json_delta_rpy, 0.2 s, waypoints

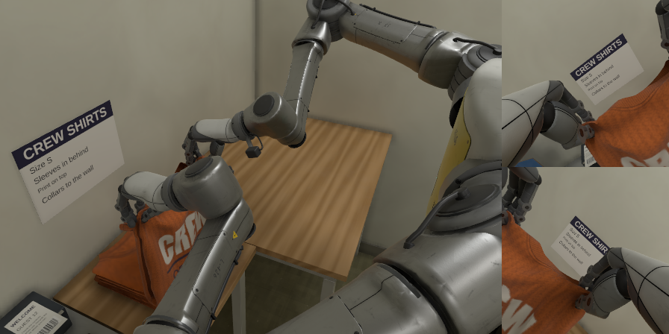R 636 -18 357, 39 1 -92, 90 23 38, 7, tips 16 38 135, 26 61 137, 5 60 137, -12 55 131. L 636 184 357, 40 0 -92, -92 -1 -40, 0, tips 17 -43 134, 26 -59 137, 3 -56 136, -11 -51 131. Base. Camera 190 588 854, 37 -74 -56, -90 -45 0

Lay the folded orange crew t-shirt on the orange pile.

{"right": {"position": {"x": -10.2, "y": -13.9, "z": -1.0}, "rotation": {"roll": -0.1, "pitch": 0.1, "yaw": 0.4}, "grip": 0.00, "thumb": {"thumb_x": 6.8, "thumb_y": 45.6, "thumb_z": -24.8}, "index": {"index_x": -5.6, "index_y": -27.3, "index_z": -13.2}, "middle": {"middle_x": 0.7, "middle_y": -17.4, "middle_z": -9.2}, "ring": {"ring_x": 0.3, "ring_y": -4.7, "ring_z": -2.2}}, "left": {"position": {"x": -11.9, "y": -13.9, "z": -0.2}, "rotation": {"roll": -0.1, "pitch": 0.0, "yaw": 0.4}, "thumb": {"thumb_x": 5.7, "thumb_y": -40.2, "thumb_z": -23.0}, "index": {"index_x": -7.8, "index_y": 29.3, "index_z": -14.2}, "middle": {"middle_x": 2.4, "middle_y": 13.9, "middle_z": -7.8}, "ring": {"ring_x": 0.0, "ring_y": -1.2, "ring_z": 0.6}}, "base": {"forward": 0.0, "left": 0.1, "turn_left": 0.0}}
